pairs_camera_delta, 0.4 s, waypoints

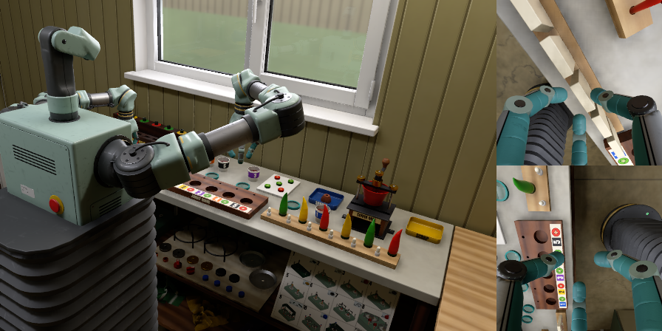R -25 -31 1339, -7 90 42, -86 16 -48, 43, tips 0 -30 147, 25 15 147, -25 15 147. L -512 -61 1740, -7 91 42, 49 -33 81, 34, tips 0 24 147, 22 -13 146, -22 -13 146. Base. Camera 809, 7 -90 -42

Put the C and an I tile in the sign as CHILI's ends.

R: position x=+0 y=+0 z=+0 rotation rx=-0.4 ry=+0.2 rz=+0.1 grip=-1 thumb thumb_x=+0 thumb_y=+0 thumb_z=+0 index index_x=+0 index_y=+0 index_z=+0 middle middle_x=+0 middle_y=+0 middle_z=+0 | L: position x=-2 y=+21 z=+10 rotation rx=+0.2 ry=+0.4 rz=+0.0 grip=-13 thumb thumb_x=+0 thumb_y=-8 thumb_z=+0 index index_x=-6 index_y=+3 index_z=+0 middle middle_x=+6 middle_y=+3 middle_z=+0
